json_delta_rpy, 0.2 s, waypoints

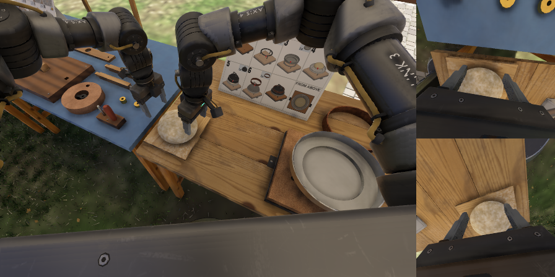R 486 10 126, 4 5 -100, -80 61 0, 80. L 601 162 89, -5 -5 -100, 80 -60 -1, 80. Base. Camera 118 -5 606, 53 -4 -85, -7 -100 0

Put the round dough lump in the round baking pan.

{"right": {"position": {"x": 1.3, "y": 2.0, "z": -42.2}, "rotation": {"roll": 0.1, "pitch": -0.1, "yaw": 0.1}}, "left": {"position": {"x": -2.1, "y": -3.8, "z": -25.2}, "rotation": {"roll": 0.0, "pitch": 0.0, "yaw": -0.5}}}
